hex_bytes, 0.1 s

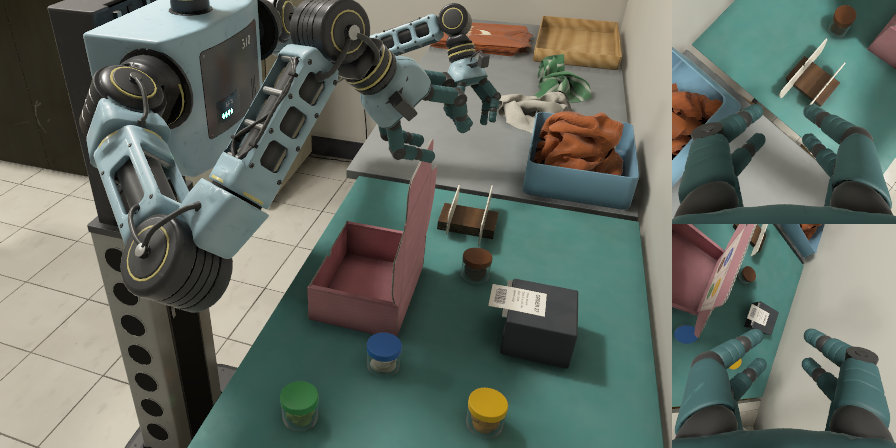R 135 358 762, 64 70 32, 72 -69 8, 41, tips 19 -29 130, 19 28 130, -19 28 130, -19 -28 130. L 310 581 1299, 22 84 -49, -93 3 -36, 41, tips 19 28 131, 19 -30 132, -19 -30 132, -19 30 132. Base. Camera 767, 0 55 83, 100 0 0

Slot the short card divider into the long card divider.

78D6F58A085377D69B8DF80080080080080080080080080080080080081884185776D82D89EBA98007C67ED8008457E78008457E78007BB7E7800800800
